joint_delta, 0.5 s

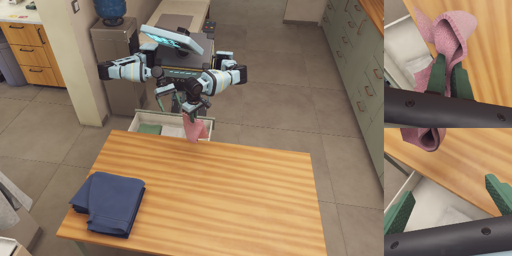R joints 136 35 -86 132 -115 68 -118, 461 -12 1002, 54 47 -70, 68 -74 3, 98. L joints 148 21 -100 68 -68 99 -78, 596 140 1046, 0 0 -100, 82 -58 0, 9. Torso joints 330. Base. Camera 1671 326 2033, -71 -13 -69, -17 98 0

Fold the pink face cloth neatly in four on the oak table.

L500500500500500500503496 B500500500
